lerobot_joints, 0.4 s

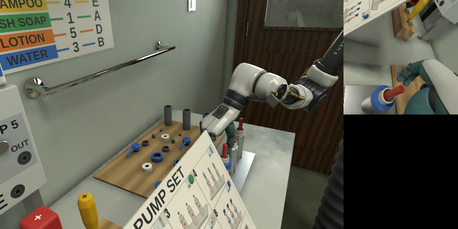R joints 5 19 111 12 -78 13, 466 -323 124, 0 0 -100, 99 -11 0, 64, tips 15 7 125, 24 86 126, 7 86 125, -10 40 66, -21 39 59. Torso joints 374. Base. Camera 891 59 515, -53 -73 -43, -81 59 -3
{"j1.pos": 5.4, "j2.pos": 19.2, "j3.pos": 110.8, "j4.pos": 12.5, "j5.pos": -77.5, "j6.pos": 12.7, "grip.pos": 66, "thumb_x.pos": 15.0, "thumb_y.pos": 7.1, "thumb_z.pos": 124.8, "index_x.pos": 24.0, "index_y.pos": 85.6, "index_z.pos": 125.8, "middle_x.pos": 6.8, "middle_y.pos": 85.8, "middle_z.pos": 125.5, "ring_x.pos": -9.6, "ring_y.pos": 40.3, "ring_z.pos": 65.7, "little_x.pos": -21.3, "little_y.pos": 39.0, "little_z.pos": 59.4, "t1.pos": 374.0, "forward.pos": 0.0, "left.pos": 0.0, "turn_left.pos": 0.0}

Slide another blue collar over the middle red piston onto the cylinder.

{"j1.pos": 6.5, "j2.pos": 32.8, "j3.pos": 97.9, "j4.pos": 27.8, "j5.pos": -65.3, "j6.pos": 9.2, "grip.pos": 66, "thumb_x.pos": 15.1, "thumb_y.pos": 6.6, "thumb_z.pos": 124.7, "index_x.pos": 24.0, "index_y.pos": 85.9, "index_z.pos": 125.8, "middle_x.pos": 6.7, "middle_y.pos": 86.5, "middle_z.pos": 125.5, "ring_x.pos": -9.7, "ring_y.pos": 40.6, "ring_z.pos": 65.6, "little_x.pos": -21.0, "little_y.pos": 39.0, "little_z.pos": 59.5, "t1.pos": 374.0, "forward.pos": 0.1, "left.pos": 0.1, "turn_left.pos": 0.0}
